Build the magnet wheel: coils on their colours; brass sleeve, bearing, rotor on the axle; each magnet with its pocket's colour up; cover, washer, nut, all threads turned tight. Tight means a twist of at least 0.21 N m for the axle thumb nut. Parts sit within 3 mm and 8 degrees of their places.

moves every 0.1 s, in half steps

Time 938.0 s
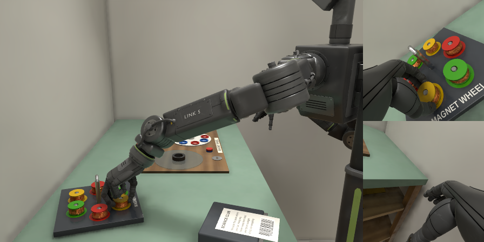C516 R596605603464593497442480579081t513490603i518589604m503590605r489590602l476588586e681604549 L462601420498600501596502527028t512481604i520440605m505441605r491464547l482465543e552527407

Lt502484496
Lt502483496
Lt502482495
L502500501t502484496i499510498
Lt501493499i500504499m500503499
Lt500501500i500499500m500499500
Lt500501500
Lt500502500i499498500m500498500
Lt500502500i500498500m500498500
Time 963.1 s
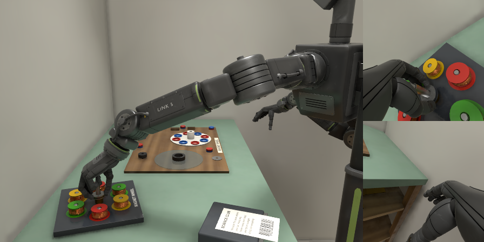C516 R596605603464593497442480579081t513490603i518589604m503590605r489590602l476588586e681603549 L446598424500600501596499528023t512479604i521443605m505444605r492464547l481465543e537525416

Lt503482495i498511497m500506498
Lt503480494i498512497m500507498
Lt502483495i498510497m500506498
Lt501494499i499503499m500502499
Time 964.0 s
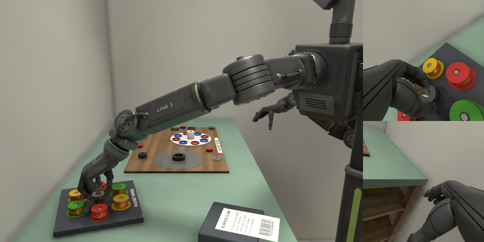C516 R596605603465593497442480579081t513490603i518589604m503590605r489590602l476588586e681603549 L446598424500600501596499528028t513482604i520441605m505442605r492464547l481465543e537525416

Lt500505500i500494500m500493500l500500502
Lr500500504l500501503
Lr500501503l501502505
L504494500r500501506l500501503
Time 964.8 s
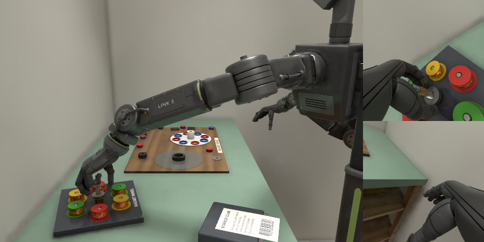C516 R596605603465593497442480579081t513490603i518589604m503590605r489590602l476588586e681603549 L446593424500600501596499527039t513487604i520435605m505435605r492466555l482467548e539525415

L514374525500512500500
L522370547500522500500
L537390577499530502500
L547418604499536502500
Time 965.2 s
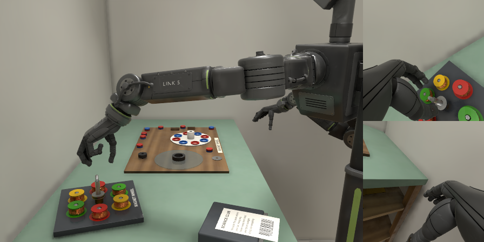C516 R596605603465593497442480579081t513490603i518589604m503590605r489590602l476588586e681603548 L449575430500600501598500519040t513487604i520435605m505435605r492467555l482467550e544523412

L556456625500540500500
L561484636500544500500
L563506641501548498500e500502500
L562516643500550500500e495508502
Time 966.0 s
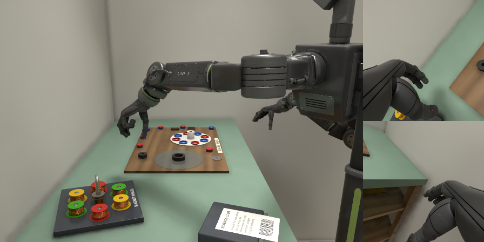C516 R596605603465593497442480579081t513490603i518589604m503590605r489590602l476588586e681603549 L466573470500600500596500470040t513487604i520435605m505435605r492467555l482467550e543522412

L560522631500554500500
L560522631500554500500
L561520629500554500500
L561520629500554500500
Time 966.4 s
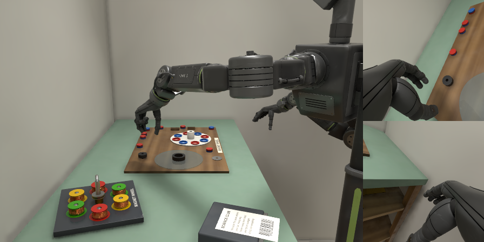C516 R596605603465593497442480579081t513490603i518589604m503590605r489590602l476588586e681603549 L474576490500600500583500445040t513487604i520435605m505435605r492467555l482467550e537523416

L563520630502554501500
L565522631503552499500
L567522631501552498500
L570522635500552500500
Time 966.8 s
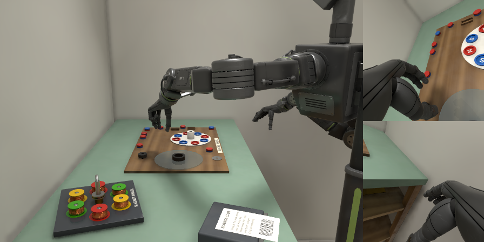C516 R596605603465593497442480579081t513490603i518589604m503590605r489590602l476588586e681603549 L484580510500600500565500424040t513487604i520435605m505435605r492467555l482467550e529525424

L572520634500550500500
L577522633502548501500
L582522631502544501500
L586524626502540501500e448526595
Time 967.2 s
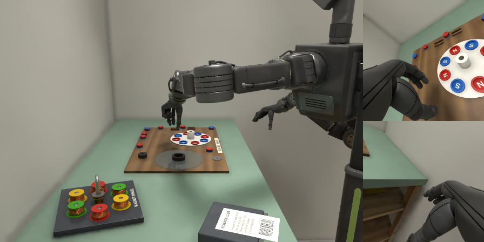C516 R596605603465593497442480579081t513490603i518589604m503590605r489590602l476588586e681603548 L494584531500600500543500410040t513487604i520435605m505435605r492467555l482467550e519530437

L586530620500536500500e453524598
L581536607500530500500
L562542578500522500500
L541544548
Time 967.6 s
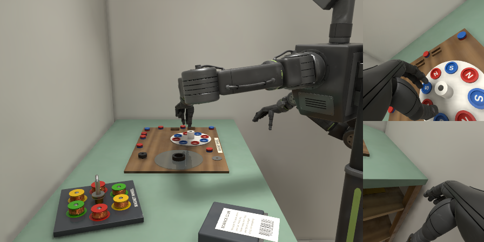C516 R596605603465593497442480579081t513490603i518589604m503590605r489590602l476588586e681603548 L506589548500600499527499404040t513487604i520435605m505435605r492467555l482467550e513534451

L521534523
hold
L506506502502502501500
hold
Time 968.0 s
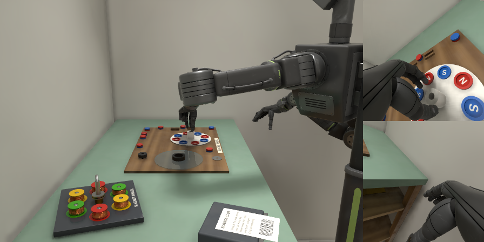C516 R596605603465593497442480579081t513490603i518589604m503590605r489590602l476588586e681603548 L509593551500600500524500403040t513487604i520435605m505435605r492467555l482467550e512536455

hold
hold
L503510499
L503520499
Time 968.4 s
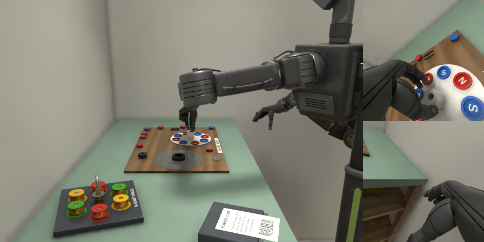C516 R596605603465593497442480579081t513490603i518589604m503590605r489590602l476588586e681603548 L509594551500600500524500403040t513487604i520435605m505435605r492467555l482467550e512536454

L503528499
L500528500
L500520500
L503512499
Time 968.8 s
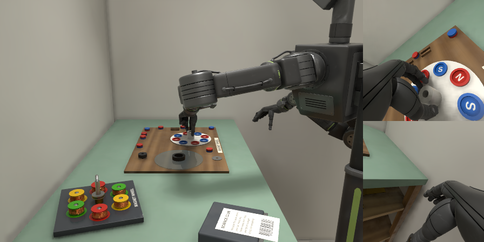C516 R596605603465593497442480579081t513490603i518589604m503590605r489590602l476588586e681603548 L509598551500600500524500403040t513487604i520435605m505435605r492467555l482467550e512537455

L503504499
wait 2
Lt500497500i500503500m501502500
Lt500491500i500508500m501508500
Lt500496500i500504500m500504500
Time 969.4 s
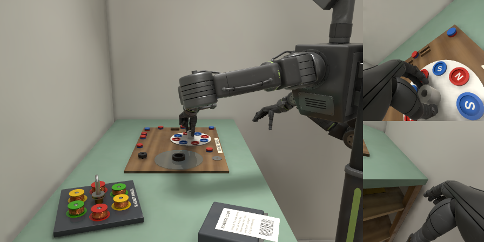C516 R596605603465593497442480579081t513490603i518589604m503590605r489590602l476588586e681603548 L509599551500600500524500403034t513485605i520438605m506437605r492467555l482467550e512537455

Lt500489498i499504499m500504499r500500499l500500499
Lt500499500i500502500m500501500r500500501
Lt500501500i500504500m500504500
Lt500500501i500499500m500500501r500500501
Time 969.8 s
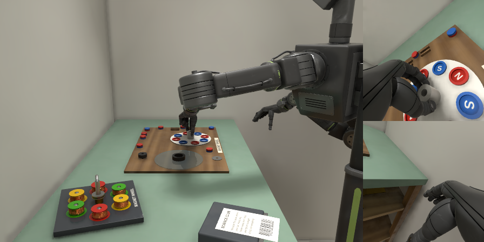C516 R596605603465593497442480579081t513490603i518589604m503590605r489590602l476588586e681603548 L509599551500600500524500403026t513481604i520442605m505442605r492467556l482467550e512537455

Lt501485496i499506498m500506498r500499498l500500499
Lt503471489i498512496m499511495r500500497l500500498
Lt504466484i498516495m499515493l501500498
L502494501t503469486r500500498l501499498
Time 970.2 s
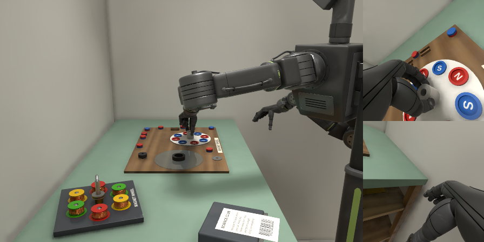C516 R596605603465593497442480579081t513490603i518589604m503590605r489590602l476588586e681603548 L509599551500600500524500403020t514476603i520443604m505442604r492467553l482467548e512537455

L503480499500498500500t502472488i498516495m500516494r500500498l501499498
L500462496500496500500t501479493i499512497m500512496r500500498
L481448471500490500500r500500498l500500498
L461444442500482500500t502478492r500500498l500500498
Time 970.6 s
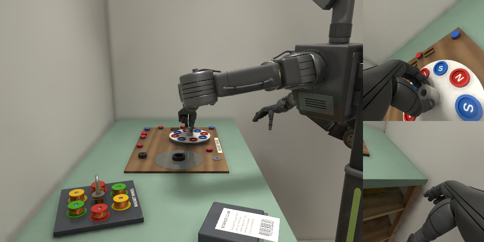C516 R596605603465593497442480579081t513490603i518589604m503590605r489590602l476588586e681603548 L507594549500600500526500404021t513477604i520444605m505442605r492466551l483466545e512536454

L438450411500474500500t502476491i498512497m500513495r500500498
L426460392500466500500t503473489i498513496m500514495r500500498l500500498
L423468379500462500500t503470487i497515495m500516494
L423472373500456500500t504469486m499516493r499499499l500499499
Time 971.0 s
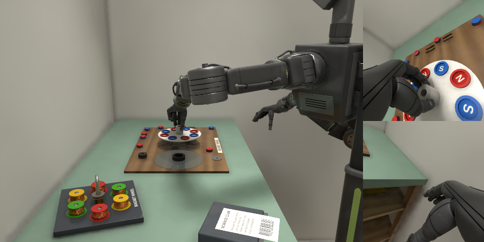C516 R596605603464593497442480579081t513490603i518589604m503590605r489590602l476588586e681603548 L496588533500600500543500410021t512477604i520444605m506442605r492466549l482466543e517532441

L426474370500452500500r499499499
L432474368498450499500t504470487
L437474370497450501500t504471487r500499499
L441476372497448501500e556478434
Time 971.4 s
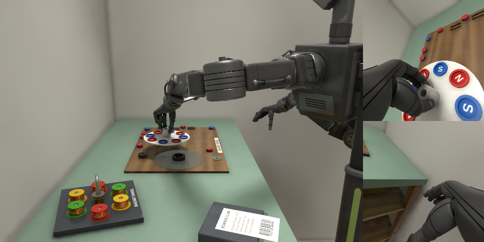C516 R596605603464593497442480579081t513490603i518589604m503590605r489590602l476588586e681603548 L485584513500600500565500424020t512476604i519444605m504443605r492465548l482465543e526527427

L444476375499448502500t504472488i499514495m500515494r500499499e556484440
L445476377500448500500t503472488m500514494r500499499e552490450
L447476378500448500500
L449478379500448500500
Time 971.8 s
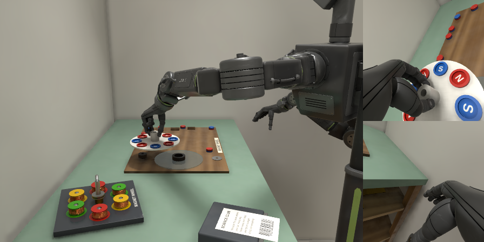C516 R596605603465593497442480579081t513490603i518589604m503590605r489590602l476588586e681603548 L476581494500600500583500444020t512476604i520444605m505443605r492464547l482465543e534524419

L451478380499448502500t503473489
L449476377499448502500
L450476375497448501500
L449476373498448499500
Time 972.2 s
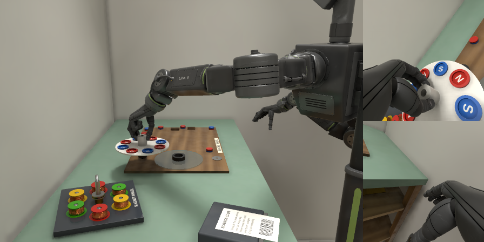C516 R596605603465593497442480579081t513490603i518589604m503590605r489590602l476588586e681603548 L468578475500600500595500469020t512476604i520444605m505443605r492464547l482465543e541522414

L448476370500448500500
L447474367500448500500e523498485
L446474365499448502500e517502489
L444472362499450502500
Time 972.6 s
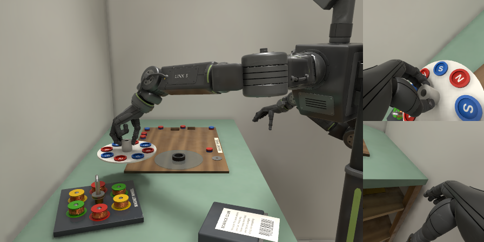C516 R596605603465593497442480579081t513490603i518589604m503590605r489590602l476588586e681603548 L459575455500600501600500496020t512476604i520444605m505443605r492464547l482465543e545521411

L445474360499454502500
L445474360499458502500
L447482367498464499500
L451494378497470501500
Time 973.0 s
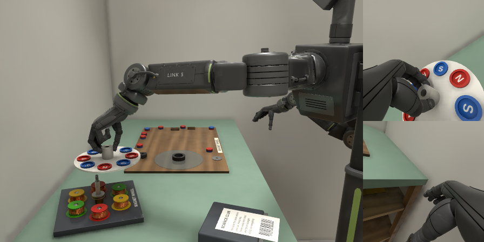C516 R596605603464593497442480579081t513490603i518589604m503590605r489590602l476588586e681603549 L451571434501600501598499518020t512476604i520444605m505443605r492464547l482465543e545521411

L464512411497478501500
L479526444499486502500
L491526475
hold
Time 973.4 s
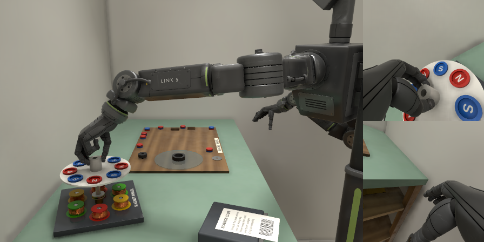C516 R596605603465593497442480579081t513490603i518589604m503590605r489590602l476588586e681603549 L447575425500600501597500526020t512476604i520444605m505443605r492464547l482465543e543522413

hold
hold
hold
hold
L503502503499494502500
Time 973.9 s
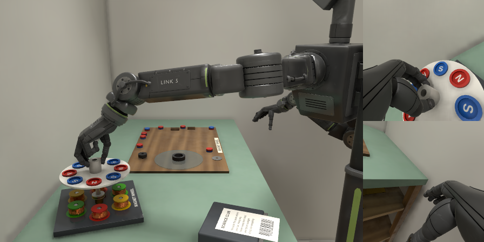C516 R596605603465593497442480579081t513490603i518589604m503590605r489590602l476588586e681603549 L446576424500600500597500526020t512476604i520444605m505443605r492464547l482465543e542522413

L504504506499490502500
L504508506499490502500
L503508503
L504510501
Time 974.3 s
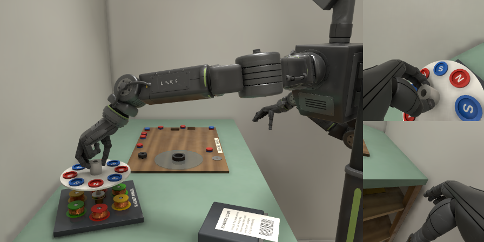C516 R596605603465593497442480579081t513490603i518589604m503590605r489590602l476588586e681603549 L447577425499600500595501530020t512476604i520444605m505443605r492464547l482465543e542522413

L504510501
L504512501
L504512501
L502512501
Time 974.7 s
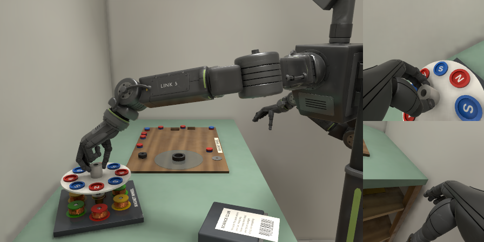C516 R596605603465593497442480579081t513490603i518589604m503590605r489590602l476588586e681603549 L447580425499600500595501531020t512476604i520444605m505443605r492464547l482465543e542522413

L502512501
L502512501
L503512499
L504510500
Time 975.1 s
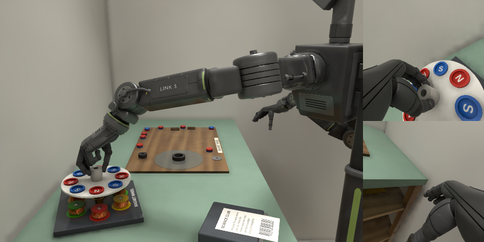C516 R596605603465593497442480579081t513490603i518589604m503590605r489590602l476588586e681603549 L447582425499600500595501531020t512476604i520444605m505443605r492464547l482465543e541522413

hold
hold
hold
hold
L502508501
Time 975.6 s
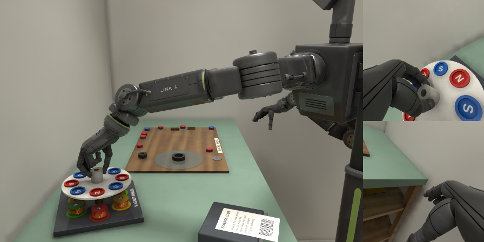C516 R596605603465593497442480579081t513490603i518589604m503590605r489590602l476588586e681603549 L447583425499600500595501531020t512476604i520444605m505443605r492464547l482465543e541522413

L502520501t503474489
L502534501
L503540499
L503536499
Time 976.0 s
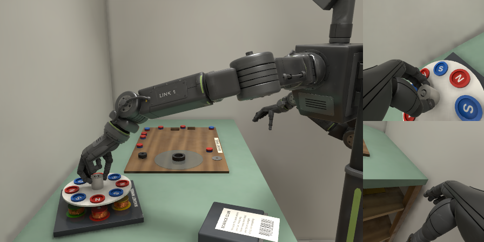C516 R596605603465593497442480579081t513490603i518589604m503590605r489590602l476588586e681603549 L447588425499600500595501531020t512477604i520444605m505443605r492464547l482465543e540523414

L503526499
hold
L504504501
hold
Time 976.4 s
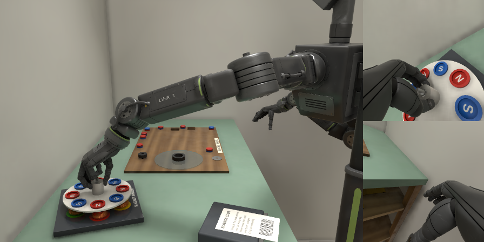C516 R596605603465593497442480579081t513490603i518589604m503590605r489590602l476588586e681603549 L447591425499600500595501531020t512477604i520444605m505443605r492464547l482465543e539523415

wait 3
L502498501t501486496i499507498m500507498
Lt500499500i500500501m500501500
Lt500501500i500499500m500499500
Lt500501500i500499500m500498500
Lt500501499i500498499
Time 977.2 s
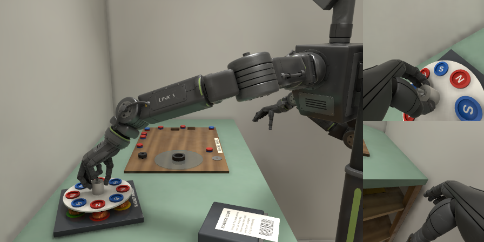C516 R596605603465593497442480579081t513490603i518589604m503590605r489590602l476588586e681603549 L447591425499600500595501531025t512479604i520442605m505440605r492464547l482465543e539523415

Lt500502500i500497500m500498500
Lt501509500i500492500m500493500r500500502l500501501
Lt501507500i500494500r500501503l500501505
Li500496500m501496500r500501506
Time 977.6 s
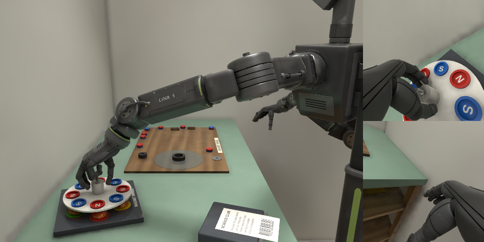C516 R596605603465593497442480579081t513490603i518589604m503590605r489590602l476588586e681603549 L447591425499600500595501531038t513486604i520435605m505434605r492465549l482466546e539523415

Lt500501500m501500500r500501505l500501502
L503492499l500500501e503506497
L503480499l500500501
L503460503r500500502
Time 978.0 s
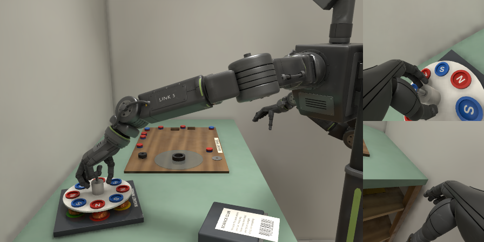C516 R596605603465593497442480579081t513490603i518589604m503590605r489590602l476588586e681603549 L447590425499600500595501531038t513486604i520435605m506435605r492466553l482467548e540524415

L503440508
L504434523l500500501
L505444541501498498500
L507464554
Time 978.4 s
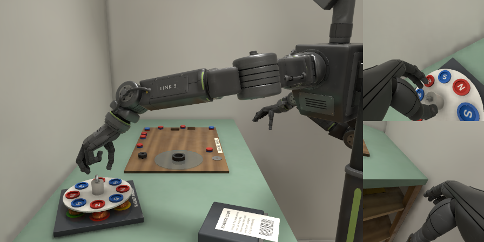C516 R596605603464593497442480579081t513490603i518589604m503590605r489590602l476588586e681603549 L447581429499600500595501531038t513486604i520435605m506435605r492466555l482467549e541523414

L507484552l501500501
L505494541
hold
L504500512
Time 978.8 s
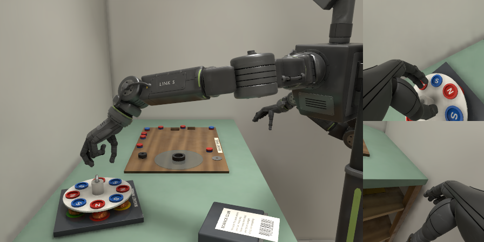C516 R596605603465593497442480579081t513490603i518589604m503590605r489590602l476588586e681603549 L447580435500600500595500531038t513486604i520435605m506435605r492466555l482467550e540523415

Ll500501500
hold
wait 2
Lt500503501i499496501m499504499
Lt500510502i497488502m499517490
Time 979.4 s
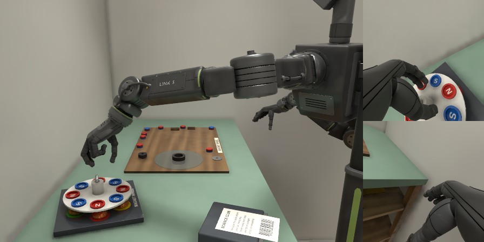C516 R596605603465593497442480579081t513490603i518589604m503590605r489590602l476588586e681603549 L447580435500600500595500531039t513487604i520434605m505436605r492466555l482468550e540523415

Lt500518501i496483501m499524476
Lt500520498i495481498m500523464
Lt500515497i495488497m501512469
Lm501505484
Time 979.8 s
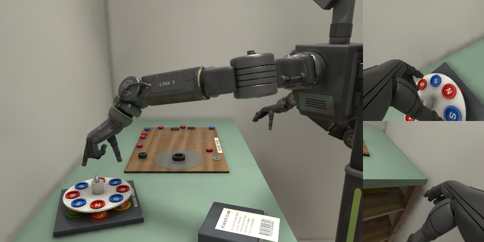C516 R596605603465593497442480579081t513490603i518589604m503590605r489590602l476588586e681603549 L447580435500600500595500531056t513507604i515413605m505463570r492466555l482468550e540523415

Lm500502494
Lm500500497
L503498503500502500500t500493501i500503501
L504500517497506501500t500487501i500508501m500499498
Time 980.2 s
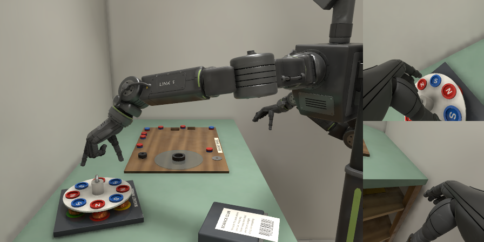C516 R596605603465593497442480579081t513490603i518589604m503590605r489590602l476588586e681603549 L448580435500600500595500531056t513507604i513413605m505463563r492466555l482468550e540523415

L507502537494512504500t500484501i500511501
L511504565489520506500t500487500i500512500
L514506585485530511500t500487500i500512500
L516508596482536512500t500493500i500512500
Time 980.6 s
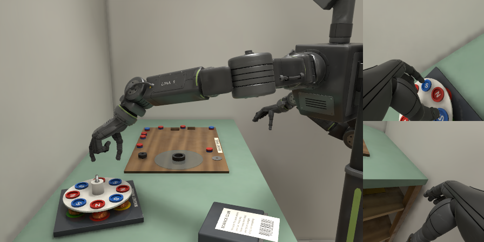C516 R596605603465593497442480579081t513490603i518589604m503590605r489590602l476588586e681603549 L449581444496600495598505521031t513490604i513428605m505463563r492466555l482468550e539522415

L517510599480542514500t500492500i500511500
L517510595480544514500t500496500i500505500
L518510591479544515500t500498500i500504500
L518508585479544515500t500501500i500501500
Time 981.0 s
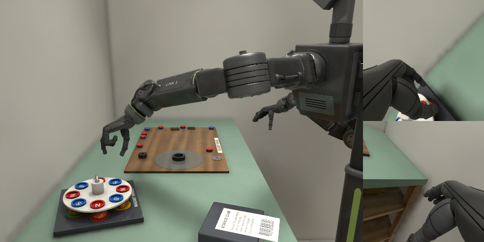C516 R596605603465593497442480579081t513490603i518589604m503590605r489590602l476588586e681603549 L450583459487598485599513497022t513485604i513437605m505463562r492466555l482468550e536523417

L517508582479544515500t501493499i501510499m500500499
L516508579480544514500t500499500i500501500m500501500
L515508577480544514500t501491499i501509499m500500499
L514508574479544515500t499501500i499496500m500500501
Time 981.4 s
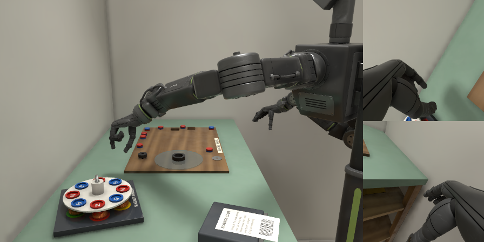C516 R596605603465593497442480579081t513490603i518589604m503590605r489590602l476588586e681603549 L452584471475594479594519472014t513480604i514443605m505464562r492466555l482468550e534523419

L515508572479544515500
L515508570479544515500
L515508570479544515500
L515508570480544514500
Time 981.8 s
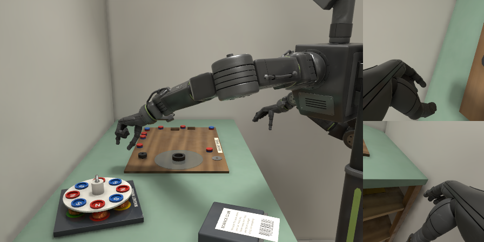C516 R596605603465593497442480579081t513490603i518589604m503590605r489590602l476588586e681603549 L453586481462589475583521449019t512483604i513438605m505463563r492466555l482468550e531524422

L515508570480544514500
L515508570480544514500
L515508570479544515500
L515508570479546515500
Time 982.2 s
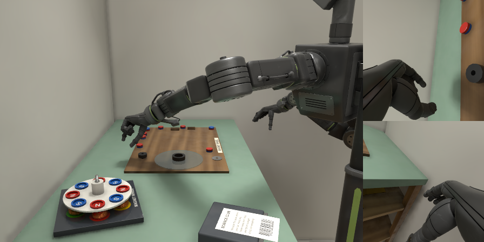C516 R596605603465593497442480579081t513490603i518589604m503590605r489590602l476588586e681603548 L455587492450583476567520429019t512483604i513438605m505463563r492466555l482468550e528526425

L515508570479546515500
L515508572479544515500
L514508574479544515500
L514510579477544515500
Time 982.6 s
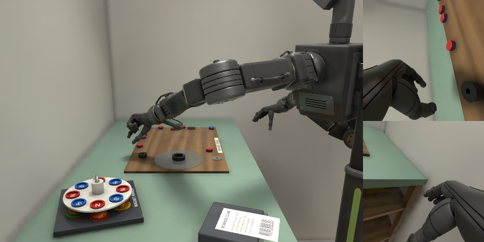C516 R596605603465593497442480579081t513490603i518589604m503590605r489590602l476588586e681603548 L456588504438576480547515413019t512483604i513438605m505463563r492466555l482468550e525528429

L515510581477544515500
L516510586479544515500
L518512591479544515500
L517520595480542514500
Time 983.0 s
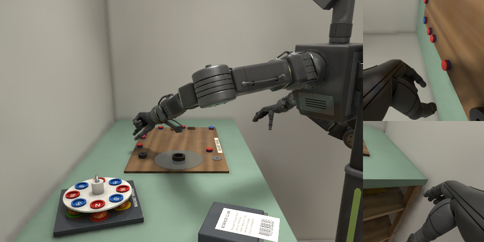C516 R596605603465593497442480579081t513490603i518589604m503590605r489590602l476588586e681603548 L458590517429569487525507403019t512483604i513438605m505463563r492466555l482468550e520532435

L517530593482540512500e468526559
L513538572486530509500e473520554
L510542545491520507500e484518537
L507532520e491514522
